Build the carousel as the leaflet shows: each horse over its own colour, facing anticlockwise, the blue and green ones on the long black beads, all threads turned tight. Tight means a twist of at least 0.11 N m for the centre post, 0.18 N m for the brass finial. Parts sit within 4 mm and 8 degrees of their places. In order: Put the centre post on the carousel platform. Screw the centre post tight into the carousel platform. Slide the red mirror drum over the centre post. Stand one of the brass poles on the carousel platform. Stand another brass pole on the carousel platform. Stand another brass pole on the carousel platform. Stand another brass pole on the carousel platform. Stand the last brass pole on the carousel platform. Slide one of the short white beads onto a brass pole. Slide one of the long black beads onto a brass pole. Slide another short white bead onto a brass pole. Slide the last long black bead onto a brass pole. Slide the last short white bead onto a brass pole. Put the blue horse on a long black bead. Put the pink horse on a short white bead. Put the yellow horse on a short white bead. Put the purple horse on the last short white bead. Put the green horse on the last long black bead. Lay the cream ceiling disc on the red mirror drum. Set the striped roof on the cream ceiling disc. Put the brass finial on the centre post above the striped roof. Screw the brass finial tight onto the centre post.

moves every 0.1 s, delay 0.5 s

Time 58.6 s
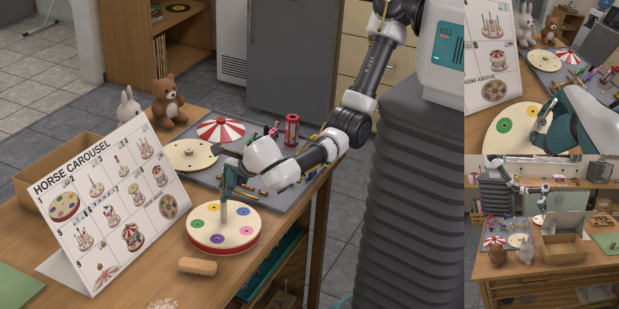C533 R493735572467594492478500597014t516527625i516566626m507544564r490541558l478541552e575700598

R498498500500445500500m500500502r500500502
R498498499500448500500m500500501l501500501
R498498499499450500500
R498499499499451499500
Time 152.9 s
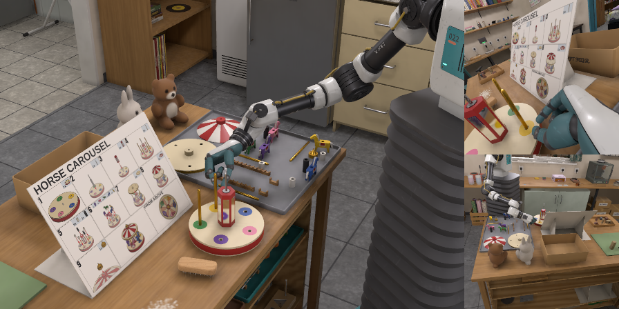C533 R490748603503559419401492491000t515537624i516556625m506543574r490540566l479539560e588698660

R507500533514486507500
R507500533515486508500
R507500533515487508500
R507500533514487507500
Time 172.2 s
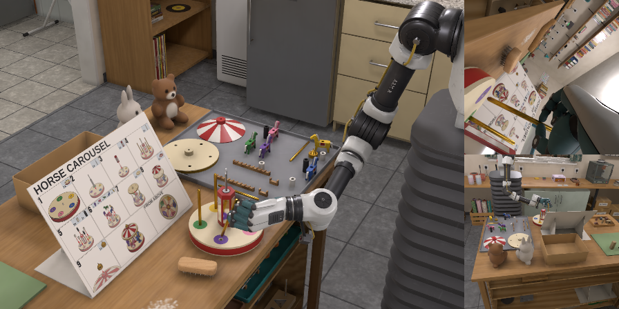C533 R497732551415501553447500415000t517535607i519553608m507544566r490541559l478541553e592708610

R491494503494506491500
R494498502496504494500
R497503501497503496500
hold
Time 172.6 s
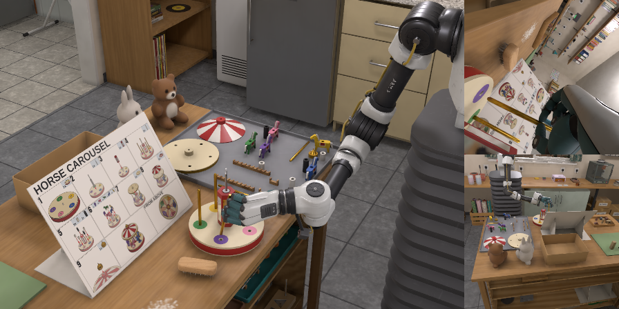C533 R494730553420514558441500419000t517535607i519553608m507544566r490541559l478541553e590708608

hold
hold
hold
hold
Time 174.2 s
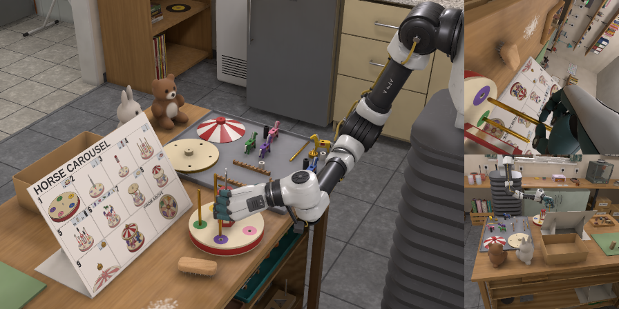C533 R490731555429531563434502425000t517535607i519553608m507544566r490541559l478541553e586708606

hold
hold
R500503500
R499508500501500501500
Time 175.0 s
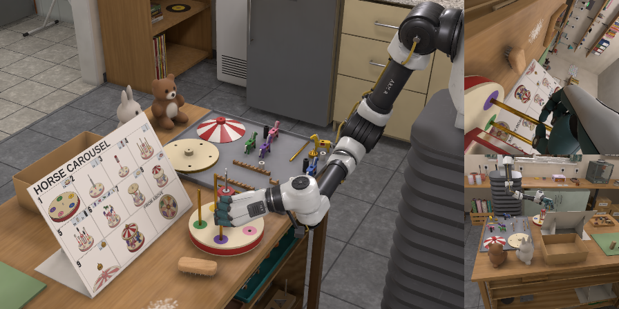C533 R490735554429531563435503424000t517535607i519553608m507544566r490541559l478541553e587708605

hold
Rt501502499
Rt500501500i500499500
Rt500499500i500501500
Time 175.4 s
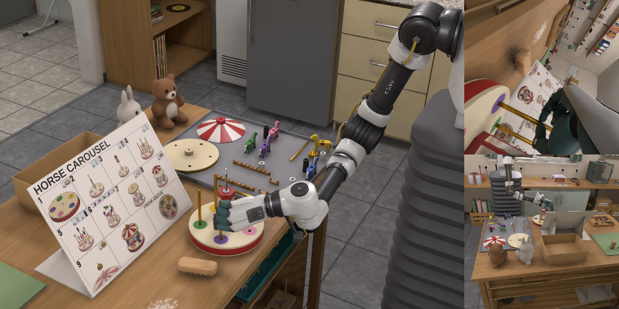C533 R490739555429530563435503424000t517535607i519553608m507544566r490541559l478541553e587708604

Rt500496501i500504500
Rt500494501i500506500
Ri499509500m500499504r500500502l500499502
Rt500498499m500500506r500500504l500499504
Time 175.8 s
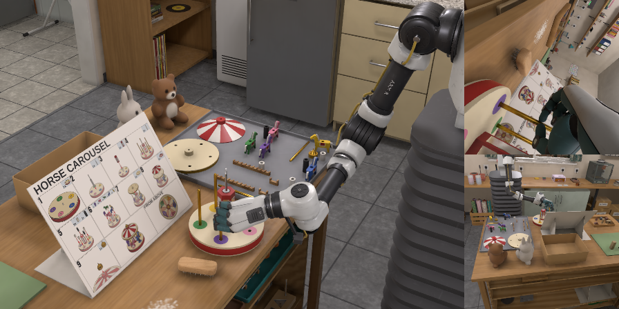C533 R490739555429530564434503425000t518535607i519553608m507544566r490541559l478541553e587708603

Ri499504500m500500506
R502498499i499501500m500500505r499500503l500500503
R510495494499500499500
R519492490498500498500r500500502
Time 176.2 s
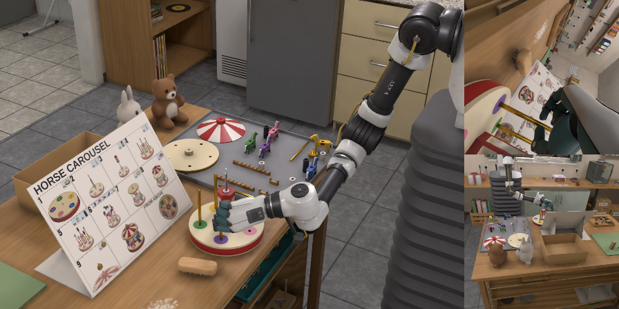C533 R490739555429530564434503425005t517531608i519558608m507544566r490541559l478541553e587708603

R524492496495500494500r500500502l501500501
R524495507492500490500
R523498515490501487500r500499501
R522498517489501486500r500499501l500499501
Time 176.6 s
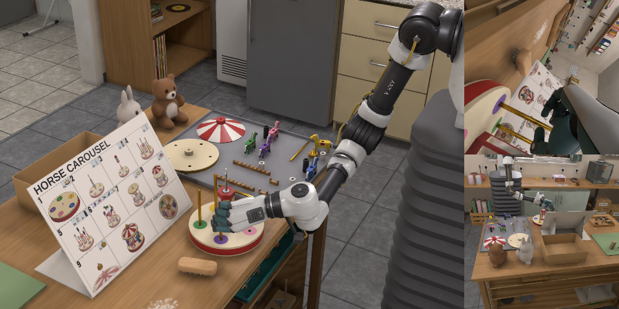C533 R490739555429530564434503425009t517530606i518563608m507544573r490541563l478540557e587708603

R522498517490501487500
R522498516490501487500
R522498516490501486500
R522498516490501486500
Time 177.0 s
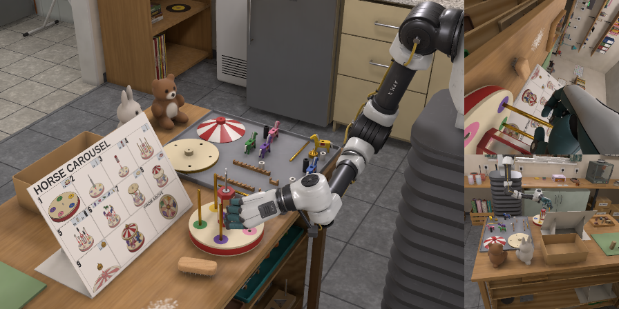C533 R499738554433542561434504425009t517530606i518563608m507544574r490541565l479540559e592709606

R521498516490500487500
R519499514491501488500
R514499510493501491500
R510499506496501494500
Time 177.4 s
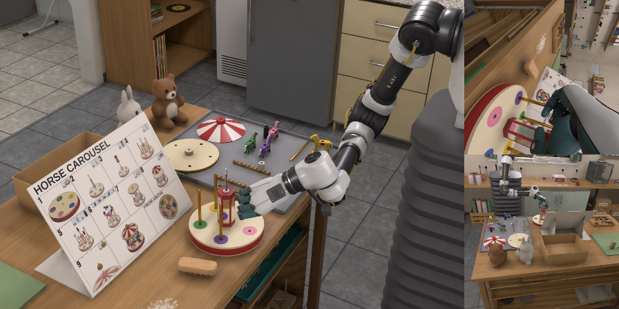C533 R508738561443562554434505425009t517530606i518563608m507544574r490540566l478539559e593705619

R505499502498500497500
hold
hold
hold
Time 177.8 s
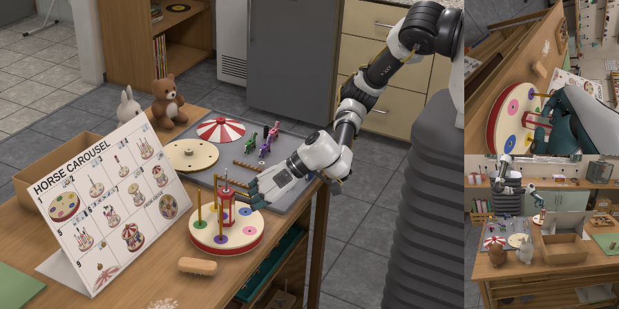C533 R516739567456578545435506424009t517530606i518563608m507544574r490540566l478539559e588696634

hold
hold
hold
R500499498
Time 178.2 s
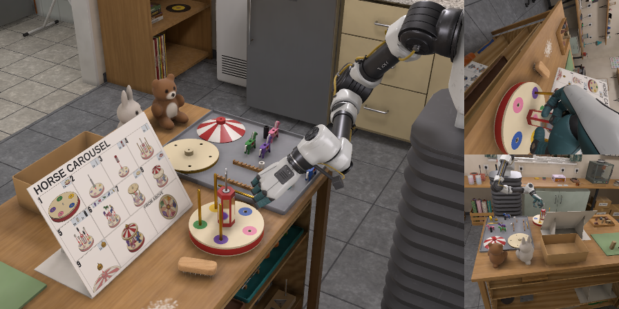C533 R518739569459581542435507424009t517530606i518563608m507544574r490540566l478539559e585690640

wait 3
B501500498
B503502493
B506503486
B509505479
B512507471
B515509463
B518510457
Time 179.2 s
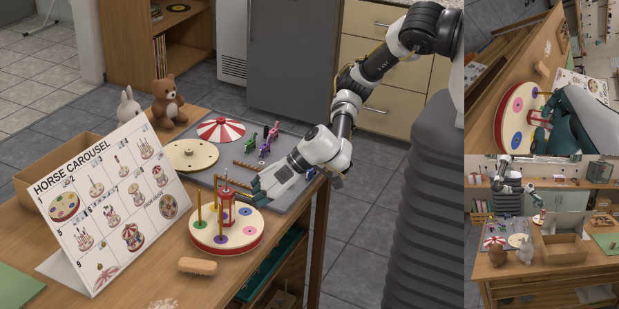C533 R518739569459581543435506425009t517530606i518563608m507544574r490540566l478539559e585691639

B520511451
B522512445
B525513439
B528514434
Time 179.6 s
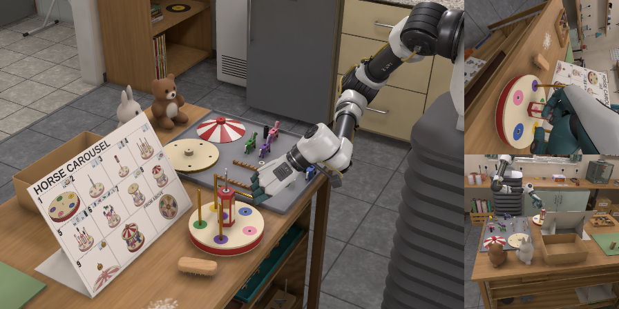C533 R518739574462581545429506430009t517530606i518563608m507544574r490540566l478539559e589691639

B530515429
B531515425
B532516422
B534517419
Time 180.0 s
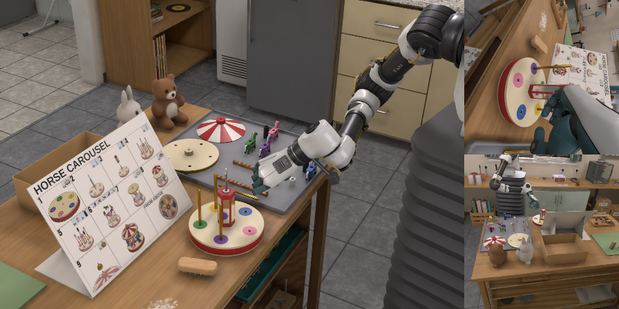C533 R520739584470581551419506441009t517530606i518563608m507544574r490540566l478539559e599691638

B535517417
B535517417
B535518416
B536518416
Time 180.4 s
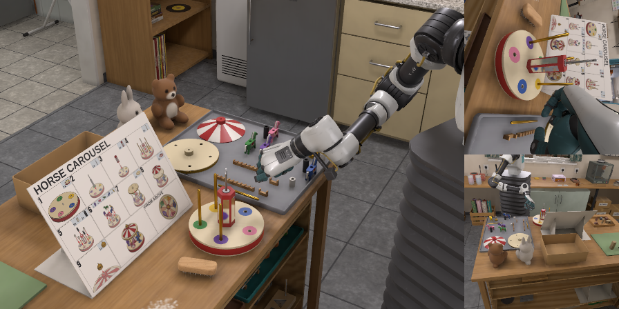C533 R525739597481581556409507460009t517530606i518563608m507544574r490540566l478539559e614691633

B536517416
B535517417
B533516420
B532516422
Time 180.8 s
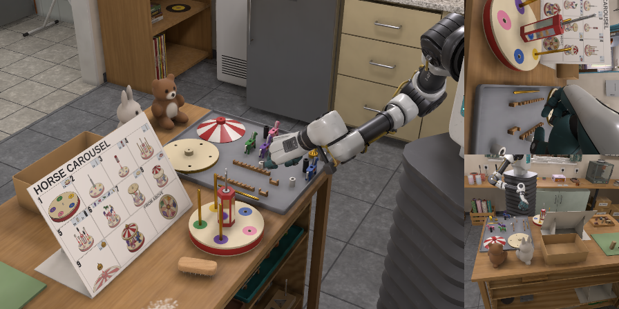C533 R534739611496581559402507484009t517530606i518563608m507544574r490540566l478539559e629691624

B531515426
B529515430
B527514435
B525513440
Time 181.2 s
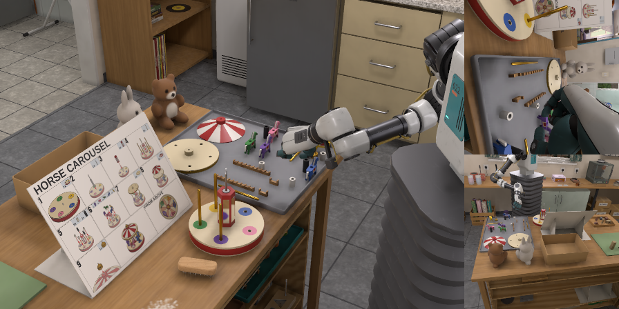C533 R546739622511581558401507509009t517530606i518563608m507544574r490540566l478539559e641690611

B523512446
B520511451
B517509458
B514508465
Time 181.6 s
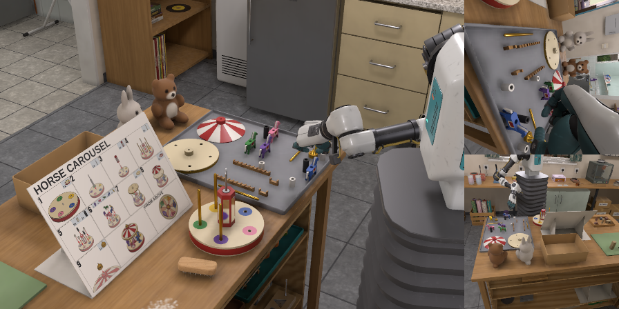C533 R559739629523581554405507530009t517530606i518563608m507544574r490540566l478539559e650690598

B511506473
B508505480
B505503487
hold
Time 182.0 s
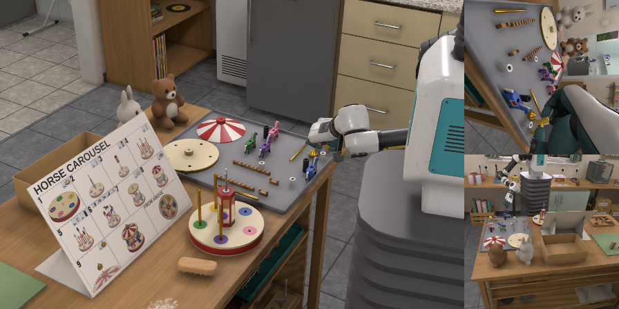C533 R569739632531581550411507545009t517530606i518563608m507544574r490540566l478539559e654690586

hold
hold
R494502506497500502500
R487506513493500505500
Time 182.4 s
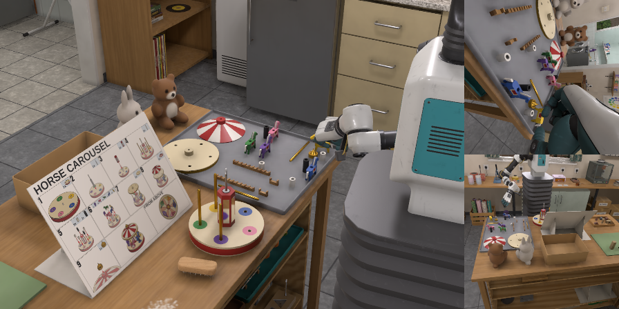C533 R574739633535581547415507552009t517530606i518563608m507544574r490540566l478539559e655690579

R480511521490500508500
R476514526487501510500
R474514529486501511500
R474514530485501511500
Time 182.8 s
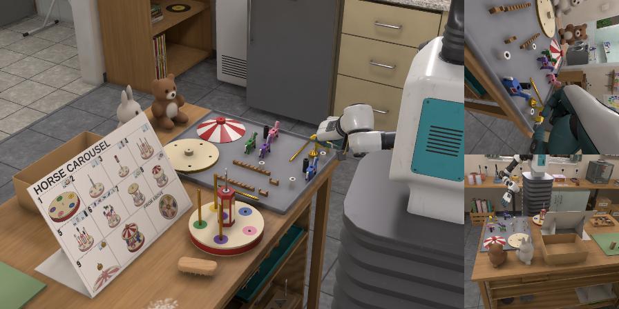C533 R574740634535582546415506552009t517530606i518563608m507544574r490540566l478539559e655690580

R474515530485500512500
R473516530485500512500
R474515529486501512500
R476515528486501511500
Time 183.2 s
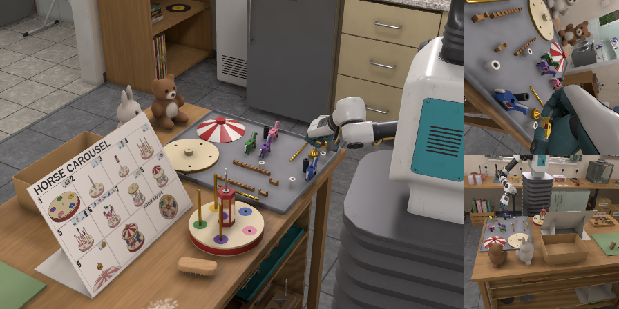C533 R566745642526590534415505552009t517530606i518563608m507544574r490540566l478539559e651687589

R481515522489501509500
R486514514493500506500
R493509505497500503500
hold
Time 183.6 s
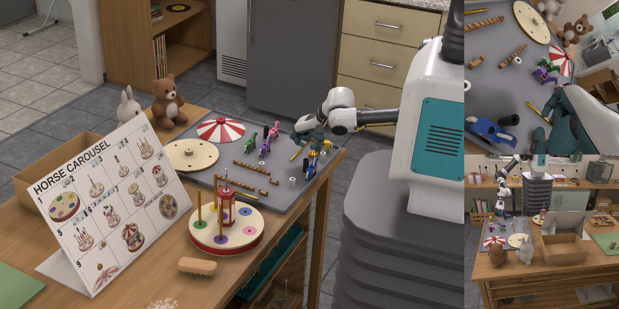C533 R556752653511598514414503552009t517530606i518563608m507544574r490540566l478539559e642687596

R500498499
hold
hold
hold
